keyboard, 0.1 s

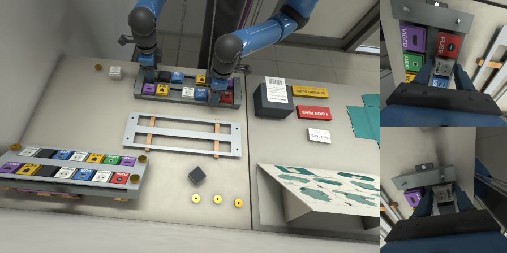R -115 600 494, 0 100 0, 9 0 100, 55. L 127 599 405, 0 100 0, -8 0 -100, 55. Base. Camera 644, 5 91 41, 100 -6 0

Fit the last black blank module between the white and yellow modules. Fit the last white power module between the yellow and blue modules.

R> a6 r11 w1 q1 z11 L> a1 r10 s7 q1 z11
